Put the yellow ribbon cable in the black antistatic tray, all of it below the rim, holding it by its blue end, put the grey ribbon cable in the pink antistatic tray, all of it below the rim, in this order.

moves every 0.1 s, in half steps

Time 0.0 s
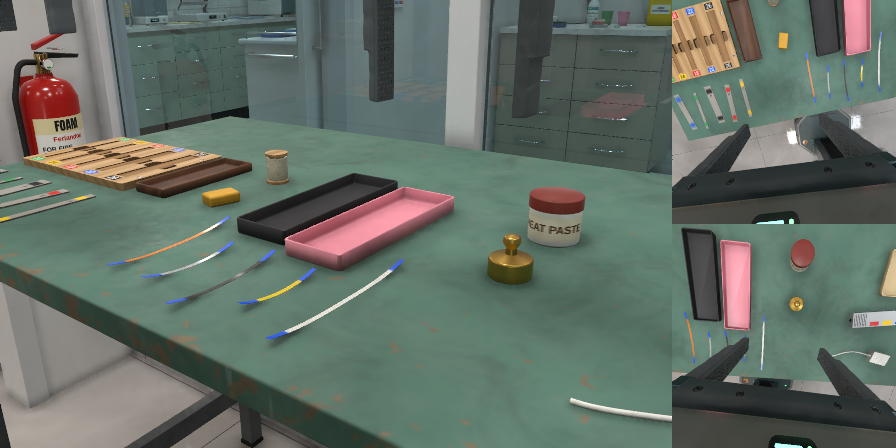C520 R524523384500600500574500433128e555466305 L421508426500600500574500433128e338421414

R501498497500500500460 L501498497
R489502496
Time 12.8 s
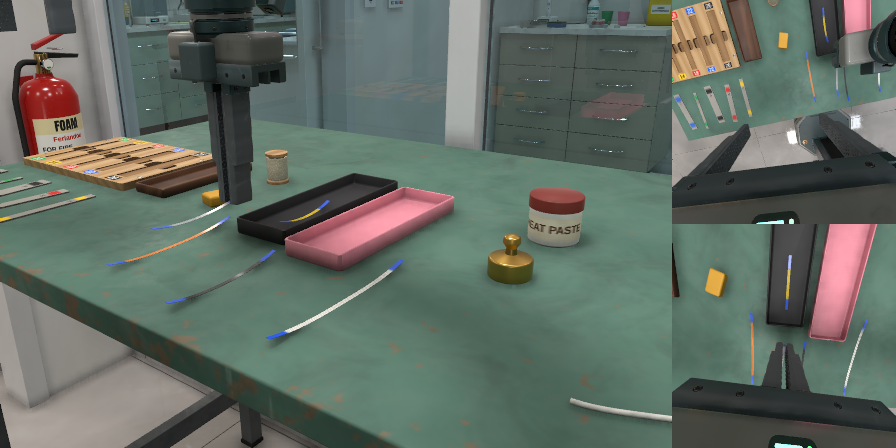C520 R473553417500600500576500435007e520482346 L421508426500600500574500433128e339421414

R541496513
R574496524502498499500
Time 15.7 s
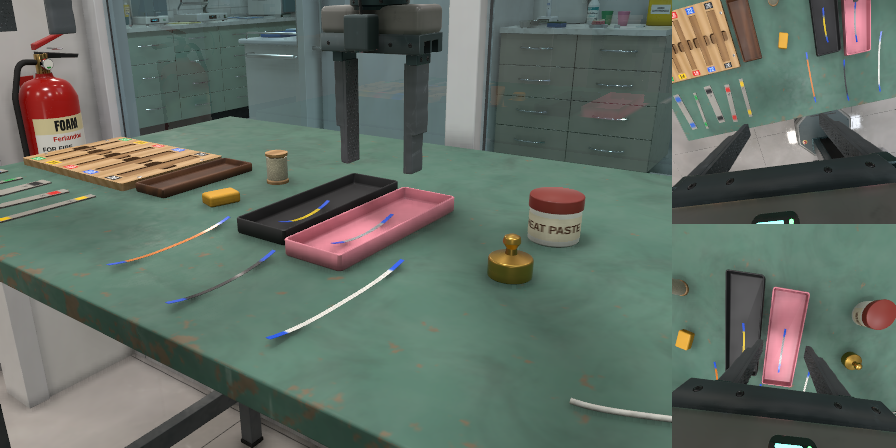C520 R513546429501600501578500438077e524479343 L421508426500600500574500433128e338421414

R457432436500500500540
R464452448499500503524
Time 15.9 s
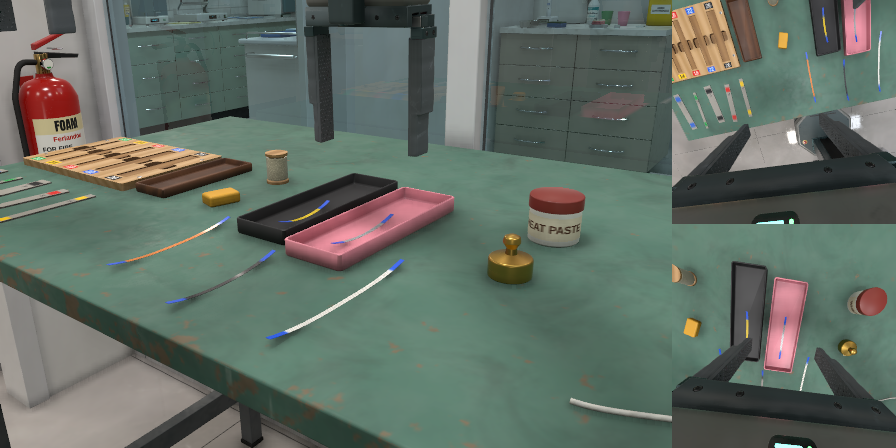C520 R509539423501600501578500438117e528475340 L421508426500600500574500433128e338421414

R472468462
R485482476
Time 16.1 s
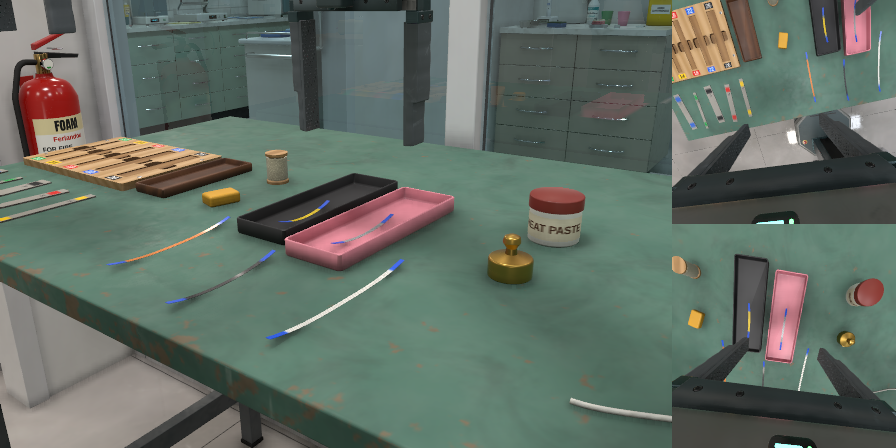C520 R506536420501600501578500438128e531474338 L421508426500600500574500433128e338421414

hold
hold
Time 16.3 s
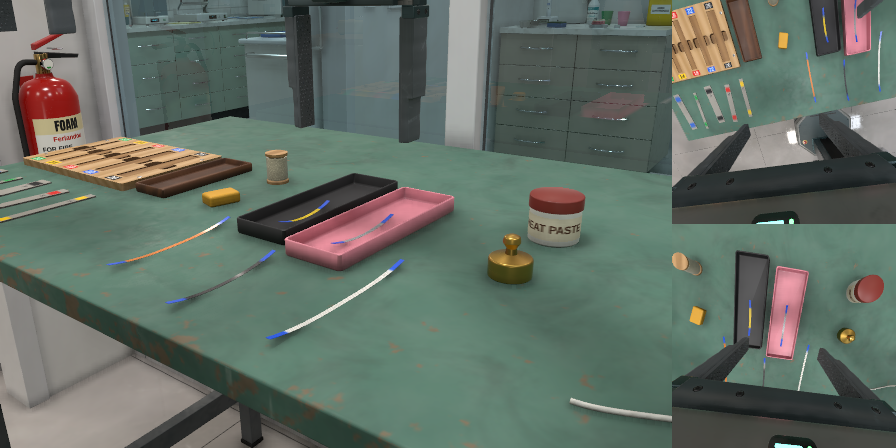C520 R505535419500600501578500438128e531473337 L421508426500600500574500433128e338421414

hold
hold
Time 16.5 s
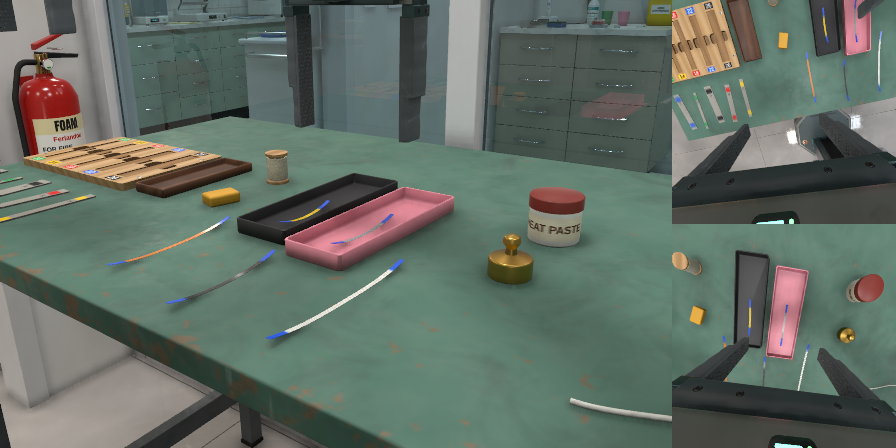C520 R505535419500600501578500438128e531473337 L421508426500600500574500433128e339421414

hold
hold
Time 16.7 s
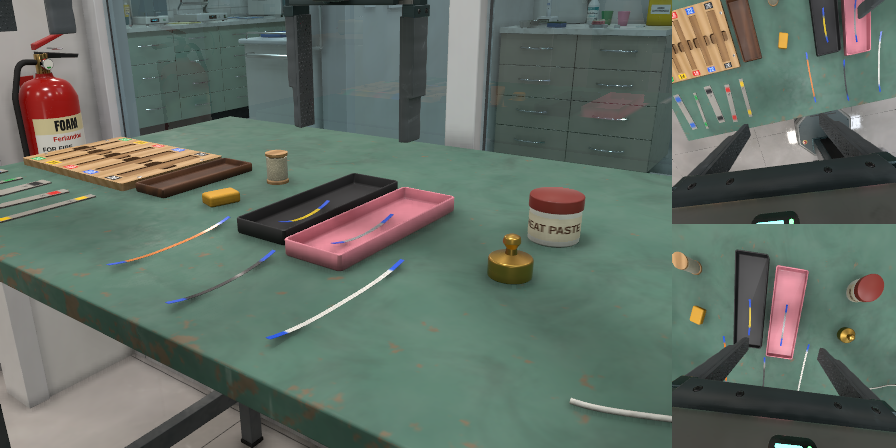C520 R505535419500600500578500438128e531473337 L421508426500600500574500433128e339421414

hold
hold
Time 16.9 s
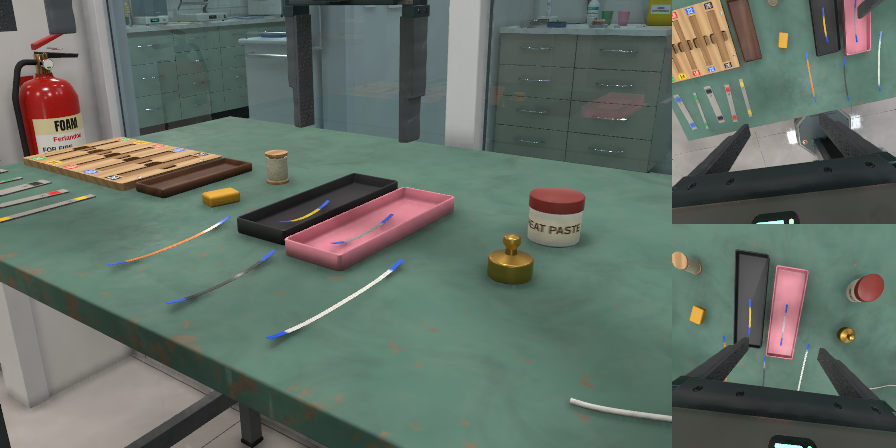C520 R505535419500600500578500438128e531473337 L421508426500600500574500433128e339421414

hold
hold
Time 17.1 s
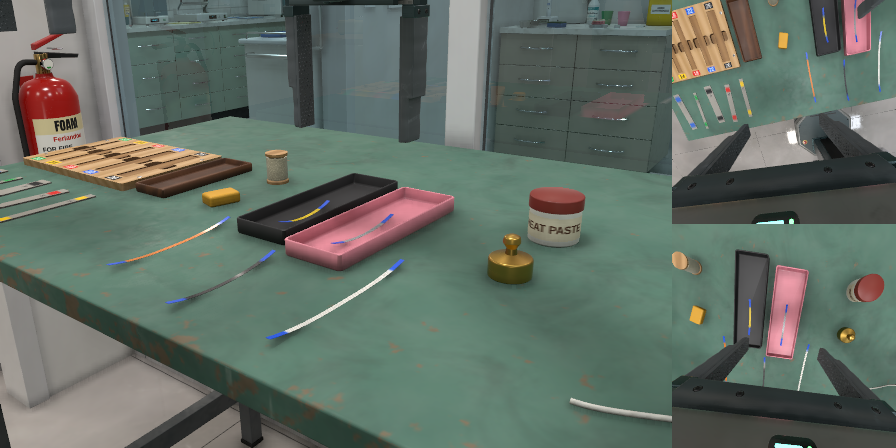C520 R505535419500600500578500438128e531473337 L421508426500600500574500433128e339421414

done
